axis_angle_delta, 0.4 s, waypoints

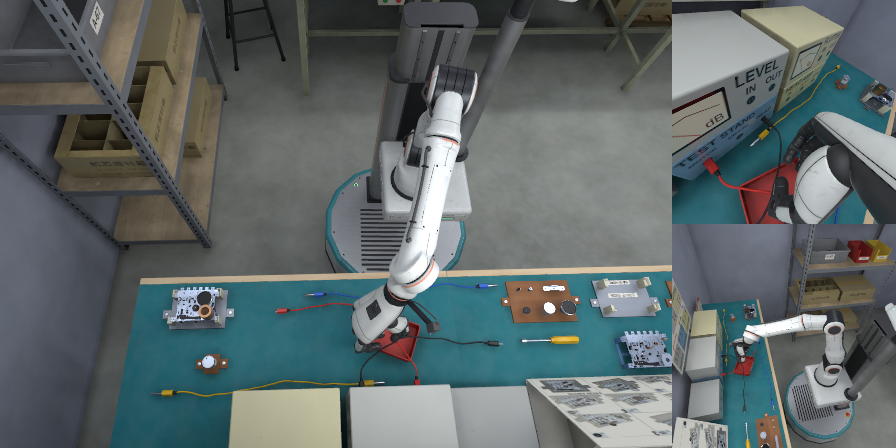R 636 -145 64, 14 33 -93, 34 -90 -27, 11, tips 24 44 155, 25 90 156, 9 61 105, -14 57 94, -30 56 84. Base. Camera 840 -290 1164, -44 1 -90, 0 100 1

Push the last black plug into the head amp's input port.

position: -0.6 9.3 -0.7; rotation: 0.00 -0.05 1.00 25.4; gripper: 1.1; thumb: 0.0 0.0 0.0; index: 0.0 0.0 0.0; middle: 0.0 0.0 0.0; ring: 0.0 0.0 0.0; little: 0.0 0.0 0.0
base: 0.0 0.0 0.0
